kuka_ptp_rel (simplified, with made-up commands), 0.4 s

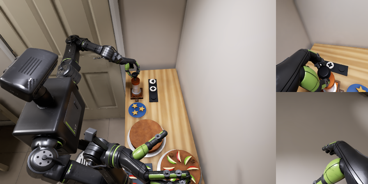R joints 58 14 -3 134 -11 -89 94, 486 -276 572, 94 30 17, 27 -94 20, 96, tips 15 -12 123, 21 106 124, 4 106 125, -13 107 122, -28 104 102. L joints 109 102 -102 140 59 -67 89, 381 354 214, 27 -33 -91, -80 -60 -2, 30, tips 16 -24 124, 25 -70 125, 6 -69 125, -10 -43 56, -22 -42 51. Torso joints 466. Base. Camera 416 -413 992, -2 62 -78, 100 -3 -5

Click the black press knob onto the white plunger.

R: PTP_REL {A1 0.02, A2 -0.03, A3 -0.08, A4 -0.09, A5 -0.06, A6 0.04, A7 0.02}
L: PTP_REL {A1 -1.00, A2 -0.05, A3 -0.99, A4 -0.14, A5 -1.37, A6 1.14, A7 0.51}
L: GRIP(15.1)
L: SET_thumb({thumb_x -0.9, thumb_y -3.1, thumb_z -3.0})
L: SET_index({index_x -0.2, index_y 1.8, index_z -1.0})
L: SET_middle({middle_x 0.6, middle_y 1.2, middle_z -1.2})
